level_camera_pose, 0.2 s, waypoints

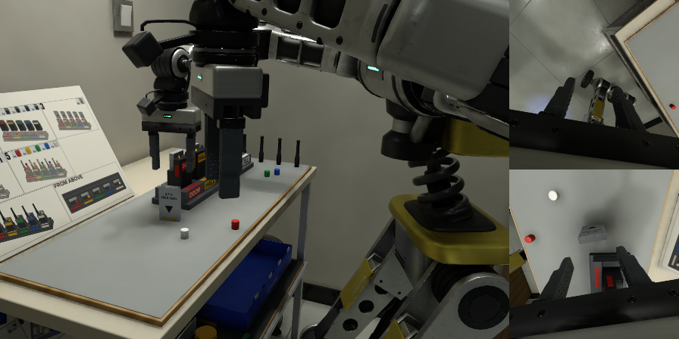R -162 250 865, 1 100 0, -99 1 16, 63. L -31 141 446, 0 100 0, -32 0 95, 54. Base. Camera 1180, 1 28 96, 100 -4 0
R460562466501600500401501516063 L492535362500600500468500595054 B500500500

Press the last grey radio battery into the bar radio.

R459567463500600500402500521063
